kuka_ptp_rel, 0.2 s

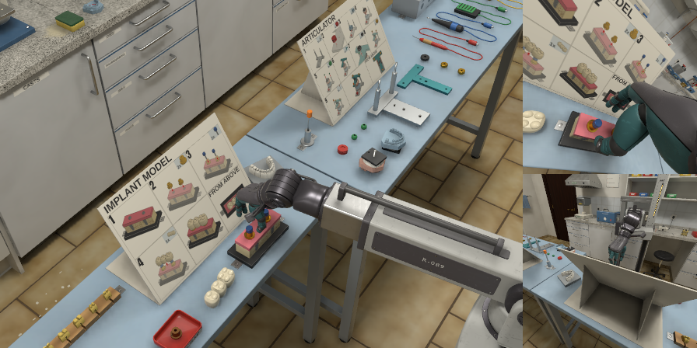R joints -7 92 72 -18 -59 31, 707 41 1008, 0 -1 -100, 94 -34 0, 57, tips 15 12 122, 24 84 123, 6 84 123, -9 31 78, -18 32 70. Torso joints 689. Base. Camera 118 890 2227, 38 -59 -71, -84 -54 -1

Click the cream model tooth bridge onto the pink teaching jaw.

PTP_REL {A1 -2.65, A2 -0.20, A3 2.5, A4 3.56, A5 1.73, A6 -6.26}
GRIP(60.5)
SET_thumb({thumb_x 0.0, thumb_y -1.1, thumb_z 0.0})
